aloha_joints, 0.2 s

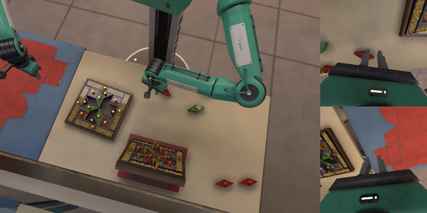R joints 83 66 -107 103 -98 68 -136, 531 -406 153, 0 0 -100, -8 -100 0, 24. L joints 70 35 -111 122 57 -74 85, 372 111 85, 1 0 -100, -18 -98 0, 24. Torso joints 789. Base. Camera 806 247 1139, -33 -7 -94, -35 93 5
[1.223, 0.607, -1.933, 2.137, 0.998, -1.285, 1.488, 0.22, 1.455, 1.144, -1.874, 1.790, -1.715, 1.179, -2.381, 0.22, 0.789, 0.000, 0.000, 0.000]

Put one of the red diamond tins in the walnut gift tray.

[1.202, 0.693, -1.982, 2.223, 0.922, -1.276, 1.502, 0.22, 1.456, 1.144, -1.874, 1.790, -1.714, 1.180, -2.382, 0.22, 0.788, 0.000, 0.000, 0.000]
